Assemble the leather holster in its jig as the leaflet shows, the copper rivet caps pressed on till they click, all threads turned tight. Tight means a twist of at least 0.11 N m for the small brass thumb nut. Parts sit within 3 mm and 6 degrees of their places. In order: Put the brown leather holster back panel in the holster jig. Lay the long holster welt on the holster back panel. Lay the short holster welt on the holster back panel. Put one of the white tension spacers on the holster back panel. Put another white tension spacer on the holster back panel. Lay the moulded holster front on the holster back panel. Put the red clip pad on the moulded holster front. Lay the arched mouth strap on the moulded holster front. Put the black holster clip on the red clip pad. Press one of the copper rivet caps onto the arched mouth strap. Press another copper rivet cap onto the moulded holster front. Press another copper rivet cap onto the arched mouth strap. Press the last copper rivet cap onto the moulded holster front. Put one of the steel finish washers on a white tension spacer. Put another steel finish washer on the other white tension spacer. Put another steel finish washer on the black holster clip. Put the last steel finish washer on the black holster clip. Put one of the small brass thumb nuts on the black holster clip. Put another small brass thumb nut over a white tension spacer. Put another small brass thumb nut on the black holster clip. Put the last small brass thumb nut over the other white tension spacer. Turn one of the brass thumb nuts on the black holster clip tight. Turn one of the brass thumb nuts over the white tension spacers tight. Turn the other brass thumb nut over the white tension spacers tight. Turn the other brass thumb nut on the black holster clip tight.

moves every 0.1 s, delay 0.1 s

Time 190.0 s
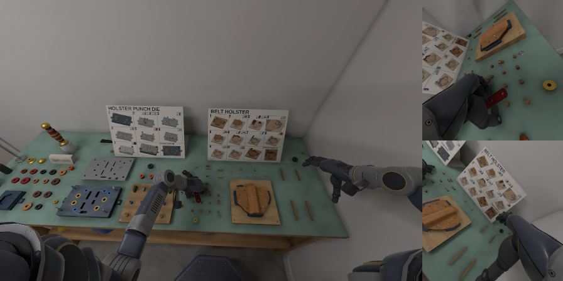C548 R598639322500600500471500596096t515472614i522621614m504622616r488622612l472615594e625567225 L480698334500600500405500467014t517474607i517432607m506456574r490460566l478461559e438639254 E503548

Lt500498500i500505500
Lt500498500i500505500
Lt500497500i500505500
Lt500500499i500501499
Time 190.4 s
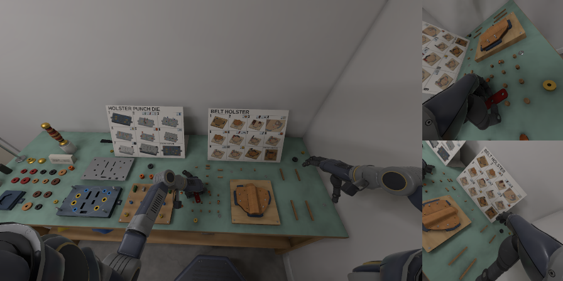C548 R598639322500600500471500596096t515472614i522621614m504622616r488622612l472615594e625567225 L480698334500600500405500467010t517472607i518437608m506456574r490460566l478461559e438639254 E503548

Lt500498498i500503498m500500498r500500498l501500499
Lt501496498i501504498m500500497r500500497l501500497
Lm500500497r500500497
Li501505499m500500497r500500497l501500497
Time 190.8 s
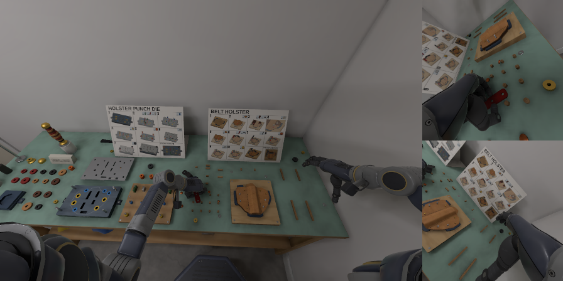C548 R598639322500600500471500596096t515472614i522621614m504622616r488622612l472615594e625567225 L480698334500600500405500467010t517471606i518437607m506456571r490460564l479461557e438639254 E503548

Lm500500497r500500497
Lt500497498m500500497r500500497l500500498
L500497498
L500493498m500500497r500499497l500500498
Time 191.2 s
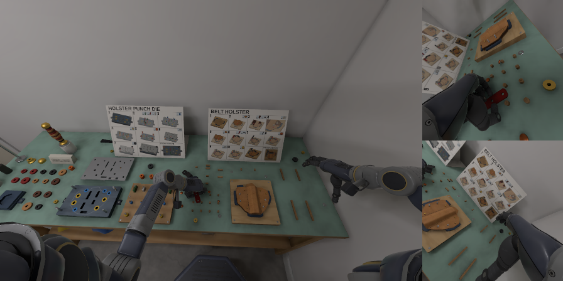C548 R598639322500600500471500596096t515472614i522621614m504622616r488622612l472615594e625567225 L480698334500600500405500467009t518471607i518437608m506456568r490460560l479461555e438639254 E503548

L499490499
L499487500i501506497m500500497r500499498l500499498
L499479499
L499470499m500499498r500499498l500499499
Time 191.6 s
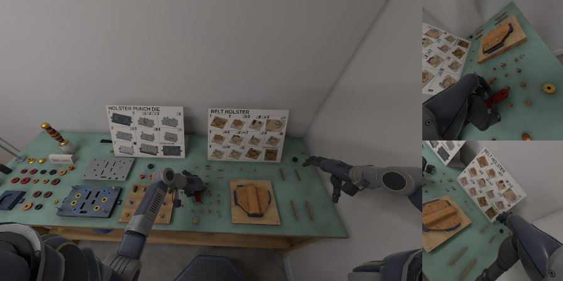C548 R598639322500600500471500596096t515472614i522621614m504622616r488622612l472615594e625567225 L480693333500600500405500467009t518471606i518437608m506456565r490459558l479460552e438639253 E503548

L499468499
L499472500
L499483500r499498499l500499499
L499494499
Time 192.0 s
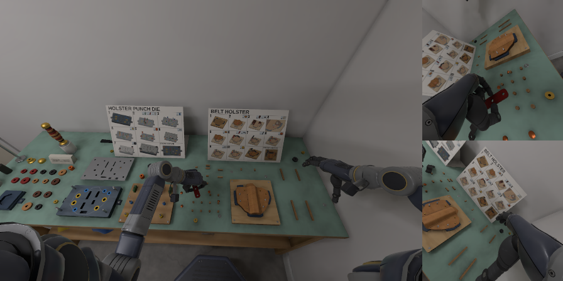C548 R598639322500600500471500596096t515472614i522621614m504622616r488622612l472615594e625567225 L480680334500600500405500467010t518471607i518437608m506455563r490458556l478459552e438639254 E503548

hold
hold
L512500498500503500500
L527500498500505500500
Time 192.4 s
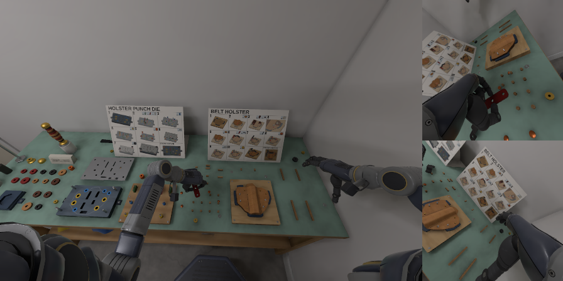C548 R598639322500600500471500596096t515472614i522621614m504622616r488622612l472615594e625567225 L481680333500600500405500468010t518471607i518437608m506455563r490457556l478458551e438639254 E503548

L539500497500507500500
L547500496500509500500
L551499496501510499500
L552499496501509499500
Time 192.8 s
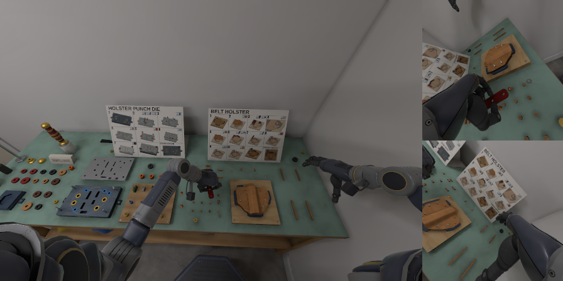C548 R598639322500600500471500596096t515472614i522621614m504622616r488622612l472615594e625567225 L500680332499600499402499480010t518471607i518437608m506455563r490457556l478458551e436637262 E503548

L552499496500509499500
L551500496500510499500
L547501497501509499500e516485535
L541504497501508499500
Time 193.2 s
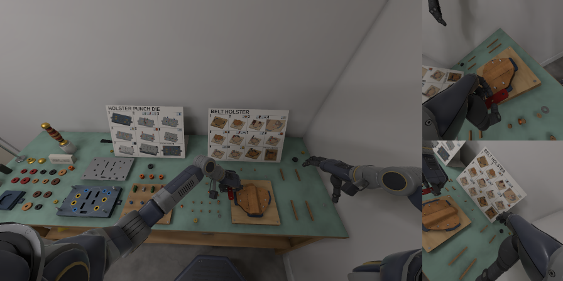C548 R598639322500600500471500596096t515472614i522621614m504622616r488622612l472615594e625567225 L523680331499600499400499495010t518471607i518437608m506455563r490457556l478458551e440633278 E503548

L526511498
L511516498500501499500
L502510499
L499503500
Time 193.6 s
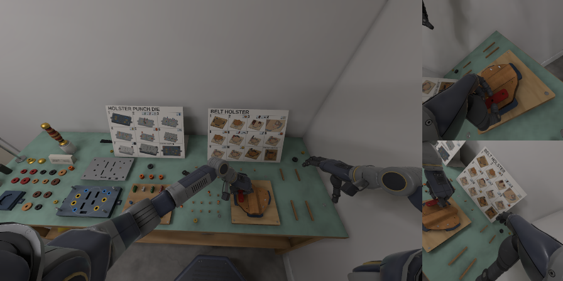C548 R597639322500600500471500596096t515472614i522621614m504622616r488622612l472615594e624567224 L533685330499600499400499500010t518471607i518437608m506455563r490457556l478458551e446629286 E503548

hold
hold
hold
L499498499
L498498500
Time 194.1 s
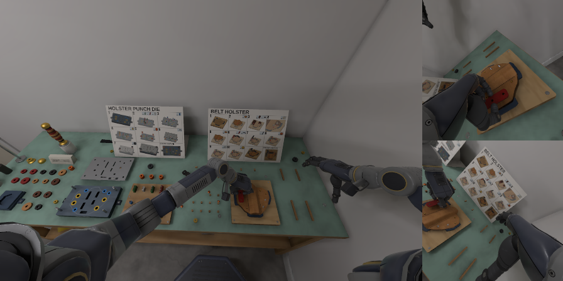C548 R598639322500600500471500596096t515472614i522621614m504622616r488622612l472615594e624567225 L533686330500600500400500500010t518471607i518437608m506455563r490457556l478458551e447629286 E503548

hold
L498500500
L499501499
L499501499
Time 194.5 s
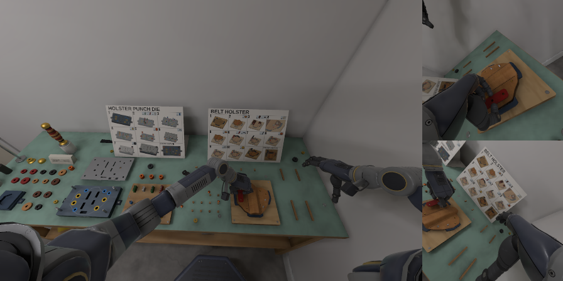C548 R598639322500600500471500596096t515472614i522621614m504622616r488622612l472615594e625567225 L533686331500600500400500500010t518471607i518437608m506455563r490457556l478458551e447629286 E503548

L499502499
L499503499
L499505499
L499505499
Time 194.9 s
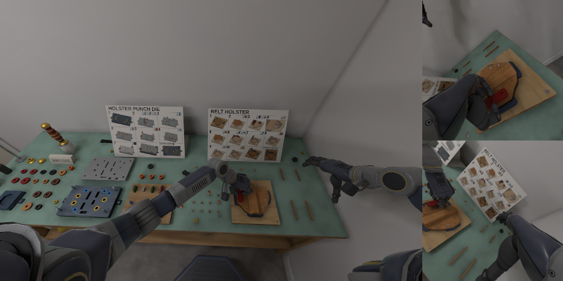C548 R598639322500600500471500596096t515472614i522621614m504622616r488622612l472615594e624567225 L533687331500600500400500500010t518471607i518437608m506455563r490457556l478458551e447629286 E503548

L499505499
L499505499
hold
L499502499
